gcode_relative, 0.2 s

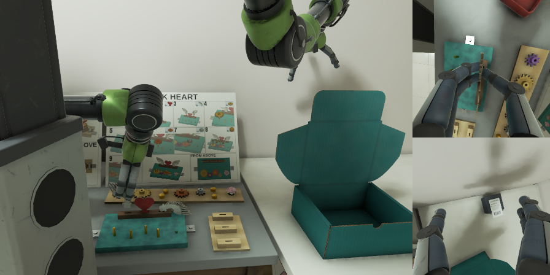R 730 -424 348, 56 -20 -81, 21 -91 37, 126, tips 0 -75 146, 12 74 147, -12 74 147. L 223 -1 86, -19 20 -96, 90 43 -9, 0, tips 0 7 145, 12 -7 146, -12 -7 146. Base. Camera -356 -356 463, 91 24 -33, 27 -96 3

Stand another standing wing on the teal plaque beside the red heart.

T2 G91 G1 X0.4 Y-0.1 Z-1.1 A0.0 B0.0 C0.0 S0.4
